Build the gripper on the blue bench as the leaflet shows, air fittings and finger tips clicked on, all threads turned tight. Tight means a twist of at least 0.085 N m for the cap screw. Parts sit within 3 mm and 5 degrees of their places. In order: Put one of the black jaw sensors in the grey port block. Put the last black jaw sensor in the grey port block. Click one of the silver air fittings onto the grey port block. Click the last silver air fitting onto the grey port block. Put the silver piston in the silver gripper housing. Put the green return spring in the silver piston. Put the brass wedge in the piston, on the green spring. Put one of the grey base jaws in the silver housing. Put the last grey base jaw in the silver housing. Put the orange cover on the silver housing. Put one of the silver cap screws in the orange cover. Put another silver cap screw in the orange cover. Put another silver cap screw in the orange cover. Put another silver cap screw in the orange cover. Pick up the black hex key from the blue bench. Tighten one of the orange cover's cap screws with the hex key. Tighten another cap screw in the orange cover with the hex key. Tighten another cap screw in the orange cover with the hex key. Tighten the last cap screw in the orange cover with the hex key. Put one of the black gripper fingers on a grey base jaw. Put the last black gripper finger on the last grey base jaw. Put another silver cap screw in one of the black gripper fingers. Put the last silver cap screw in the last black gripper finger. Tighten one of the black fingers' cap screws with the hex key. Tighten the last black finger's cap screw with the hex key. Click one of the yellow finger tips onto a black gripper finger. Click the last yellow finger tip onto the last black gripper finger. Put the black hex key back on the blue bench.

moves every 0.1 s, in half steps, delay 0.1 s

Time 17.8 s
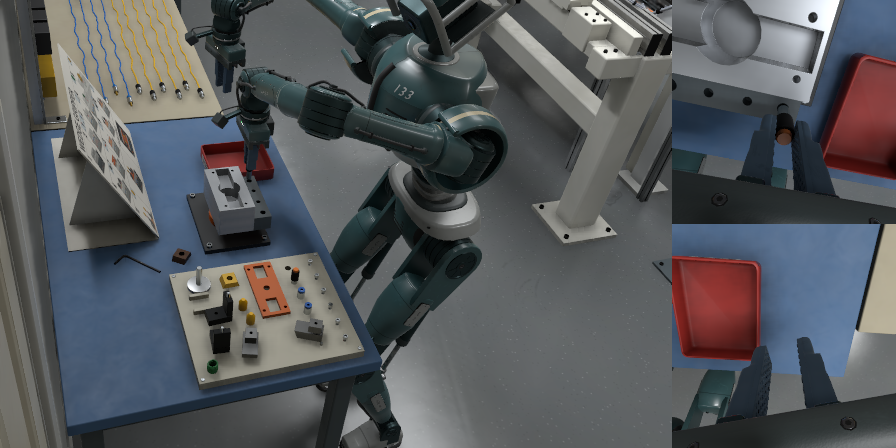C541 R460753660498600499439500580024e502704723 L483768604500600500466500594015e517688542

hold
L502500499502500499500
L504502500
L504504500501500497500
L502506499
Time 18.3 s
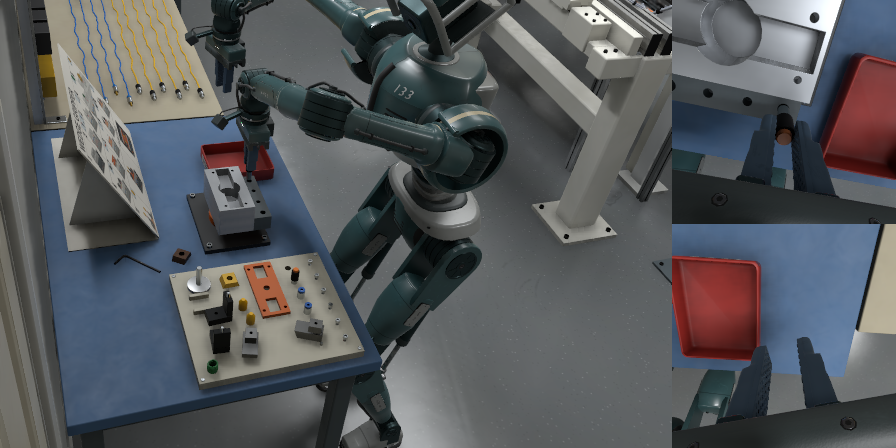C541 R460753660499600499439500580024e502704723 L483768604500600501466500594015e517688541

L500506500
L500508500
L500508500
L500508500
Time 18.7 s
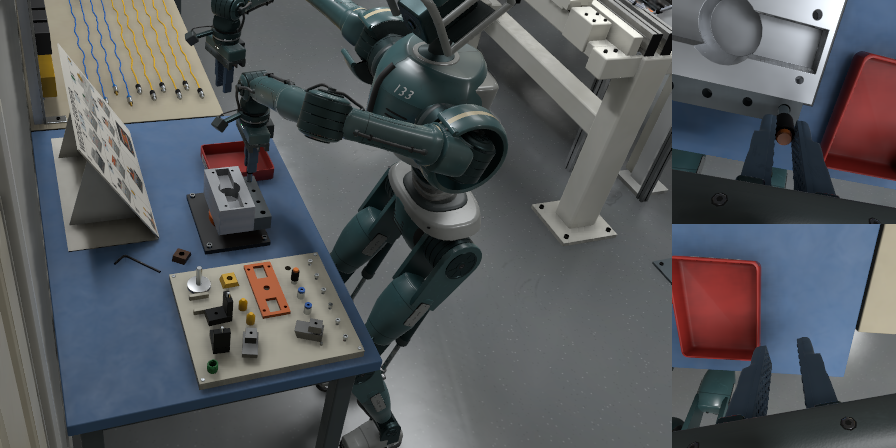C541 R460753660499600499439500580024e502704723 L483770604501600501466500594015e516689542

hold
hold
hold
L500516500
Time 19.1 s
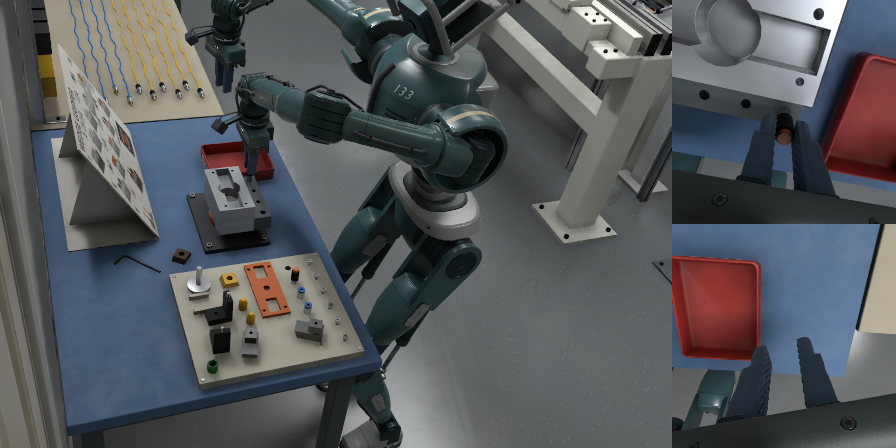C541 R460753660499600499439500580024e502704723 L483771604501600501466500594015e516689542

L500530500
L500526500
L500514500e499502503
L500506500e501496502
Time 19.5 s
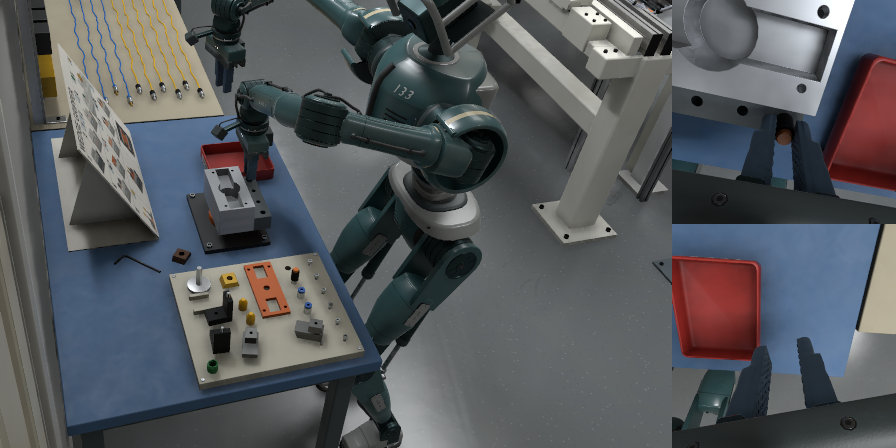C541 R459753660499600499439500580024e502704723 L483775604501600501466500594015e515692542

hold
hold
L500504500500500500510
L500504500500500500505
